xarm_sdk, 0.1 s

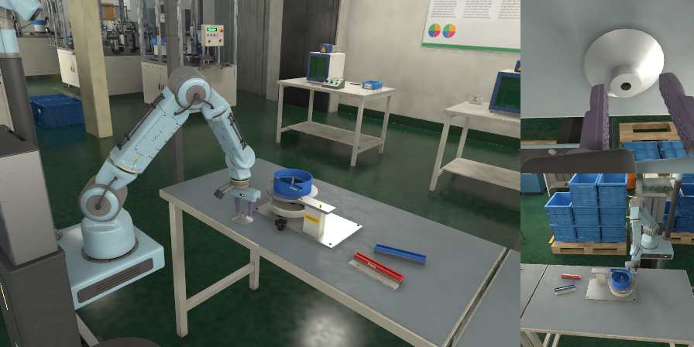R 475 -140 40, 0 0 -100, 18 -98 0, 42. Base. Camera -349 -995 661, 68 63 -38, 69 -72 4
arm.set_servo_cartesian([474.7, -140.2, 39.6, -179.9, 0.1, 10.2])
arm.set_gripper_position(496)
base.move(0.0, 0.0, 0.0)

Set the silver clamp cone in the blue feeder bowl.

arm.set_servo_cartesian([476.7, -142.6, 29.6, -180.0, 0.1, 10.2])
